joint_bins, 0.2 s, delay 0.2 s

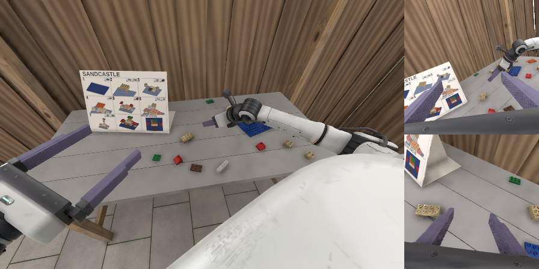R joints 13 61 -21 107 -141 50 31, 570 -390 90, 73 2 -68, 3 -100 0, 77. L joints 9 16 -12 141 -125 63 -23, 425 7 315, 54 -83 -14, -84 -53 -14, 128. Torso joints 310. Base. Camera 137 -45 560, 58 -39 -72, -55 -83 0

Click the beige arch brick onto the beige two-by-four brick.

139 107 116 125 114 138 129 154 128 128 128 128 128 128 128 255 128 128 128 128
